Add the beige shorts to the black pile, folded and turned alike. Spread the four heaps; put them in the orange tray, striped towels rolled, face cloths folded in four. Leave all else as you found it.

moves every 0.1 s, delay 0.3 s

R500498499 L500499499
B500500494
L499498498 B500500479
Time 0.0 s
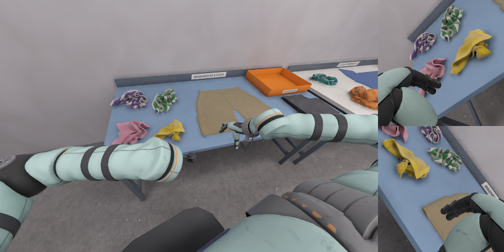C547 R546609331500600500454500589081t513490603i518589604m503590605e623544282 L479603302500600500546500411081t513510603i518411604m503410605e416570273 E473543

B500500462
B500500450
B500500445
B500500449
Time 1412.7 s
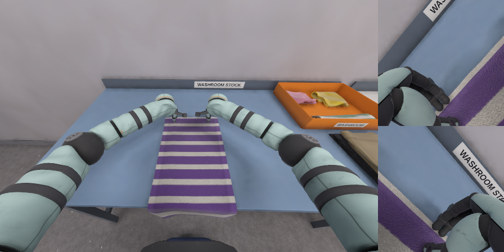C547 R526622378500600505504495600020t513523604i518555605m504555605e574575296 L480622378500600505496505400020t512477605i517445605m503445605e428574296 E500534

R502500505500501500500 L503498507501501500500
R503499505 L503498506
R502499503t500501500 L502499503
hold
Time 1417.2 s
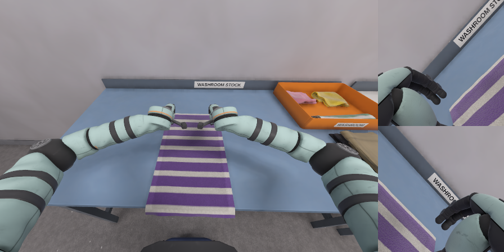C547 R525604358500593536501464593045t512510604i518568605m504568605e592576289 L479604359500593536499536407044t513489604i517433605m503433606e411575291 E500534

R497496465507500499500e504512491 L498496465508500500500e492513489
R498496473506501499500e501511493 L498496472506499500500e495511492
R499498486503501500500 L499498486
hold
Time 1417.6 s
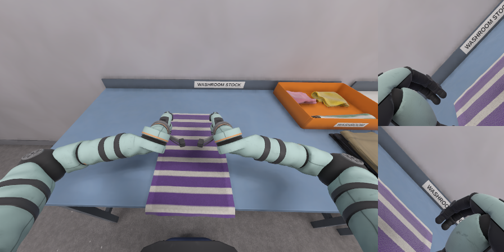C547 R524602343500588547501453588045t512510604i518568605m504568605e596581284 L478602344501588547499547412044t513489604i517433605m503433606e405580286 E500534

hold
hold
hold
hold
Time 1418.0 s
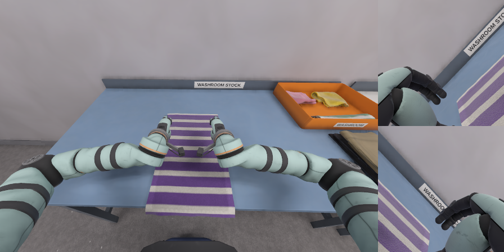C547 R524602338501586550501450586045t512510604i518568605m504568605e597584282 L478602339500586550499550414044t513489604i517433605m503433606e404583284 E500534

B494500500
B483500500
B471501499
B460502499
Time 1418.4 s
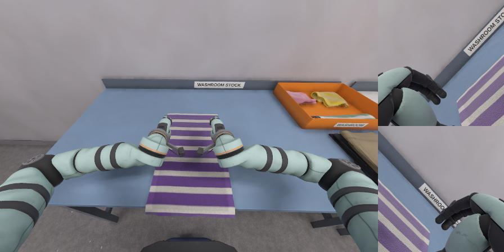C547 R524602338501587550501450587045t512510604i518568605m504568605e597584282 L478602339500587550499550413044t513489604i517433605m503433606e404583284 E500534

L500496495 B451502499
B445501498
B440501498
B437502498
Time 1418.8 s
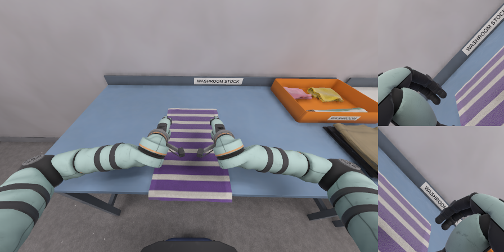C547 R524601337501587550501450586045t512510604i518568605m504568605e597584284 L478601338500586550499550414044t513489604i517433605m503433606e404583285 E500534

B437502498
B440502499
B445502499
B452501499
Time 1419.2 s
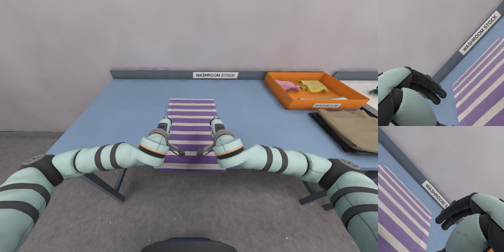C547 R524602338501587550501450587045t512510604i518568605m504568605e596584282 L478602339500587550499550413044t513489604i517433605m503433606e404583283 E500534

B462501499
B473501499
B484501499
hold
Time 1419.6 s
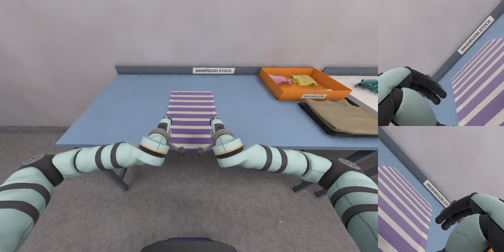C546 R524601339501586550501450586045t512510604i518568605m504568605e597584286 L478601340500586550499550414044t513489604i517433605m503433606e404583287 E500534

hold
hold
hold
hold
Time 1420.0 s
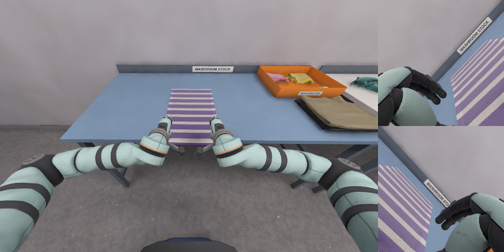C546 R524602339501586550501450586045t512510604i518568605m504568605e597584284 L478602340500586550499550414044t513489604i517433605m503433606e404583285 E500534

hold
hold
hold
R499508489506500500500 L499508489506500500500
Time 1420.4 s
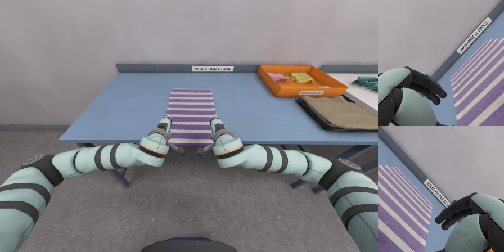C547 R524601338501586550501450586045t512510604i518568605m504568605e597584282 L478601339500586550499550414044t513489604i517433605m503433606e404583284 E500534

R498517478512500500500 L498517478512501500500
R497519473513500500500 L497520474513501500500
R497520474513501500500e498520486 L497520475513501500500e495517485
R498521479514501500500 L499521479514500499500e498516487
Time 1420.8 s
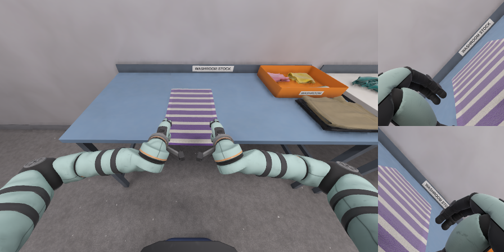C547 R524604335501583555501445583045t512510604i518568605m504568605e597586280 L478604336500583555499555417044t513489604i517433605m503433606e403585282 E500534

R499521483514500499500 L500521483514500499500
R499521484513500499500 L500521484513500500500
R500521484513500500500 L499521484513500500500
R500520484514500500500 L499521484514500500500
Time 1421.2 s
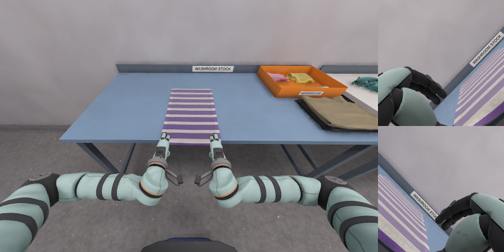C547 R523613326502570572502428570045t512510604i518568605m504568605e597596274 L477613327502570572499572430044t513489604i517433605m503433606e401593276 E500534

R499518485513500500500 L500519485513500500500e506514490
R500511491508500500500 L501511490507500500500
R500503497 L500502497502500500500
hold
